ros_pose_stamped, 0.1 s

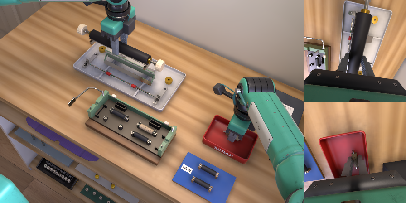R 642 -386 17, -1 0 -100, 100 1 -1, 16. L 665 33 133, -1 0 -100, 100 1 -1, 35. Base. Camera 102 -382 812, 52 27 -81, 51 -86 5
right_pose: {position: {x: 0.6422, y: -0.3862, z: 0.0174}, orientation: {x: -0.702, y: -0.712, z: 0.003, w: 0.003}}
right_gripper: {position: 0.0160}
left_pose: {position: {x: 0.6653, y: 0.0330, z: 0.1331}, orientation: {x: -0.703, y: -0.711, z: 0.003, w: 0.001}}
left_gripper: {position: 0.0347}
base: {forward: 0.0000, left: 0.0000, turn_left: 0.000}

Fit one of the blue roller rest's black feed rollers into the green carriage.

right_pose: {position: {x: 0.6414, y: -0.3860, z: 0.0153}, orientation: {x: -0.702, y: -0.712, z: 0.003, w: 0.004}}
right_gripper: {position: 0.0276}
left_pose: {position: {x: 0.6653, y: 0.0328, z: 0.1346}, orientation: {x: -0.703, y: -0.711, z: 0.003, w: 0.001}}
left_gripper: {position: 0.0000}
base: {forward: 0.0001, left: 0.0000, turn_left: 0.000}
